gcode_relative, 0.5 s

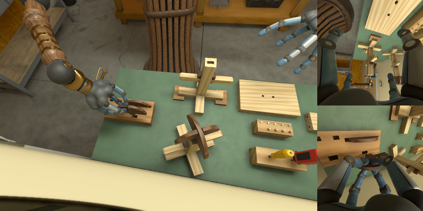R 704 -244 161, 10 49 -87, 81 47 36, 14, tips 0 -18 178, 16 -2 178, -3 16 178, -17 2 177. L 530 442 268, 10 -57 -82, 60 69 -41, 195, tips 0 110 179, 110 0 178, 0 -110 178, -109 0 179. Base. Camera 990 -24 802, -41 -7 -91, 1 100 -8

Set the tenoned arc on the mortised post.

T1 G91 G1 X-24.7 Y71.2 Z52.6 A0.0 B-0.4 C0.0 S0.0
T1 M100 (index) 0.0 1.1 -1.0
T1 M100 (middle) 2.2 0.0 -0.3
T1 M100 (ring) 0.1 -2.4 -1.1
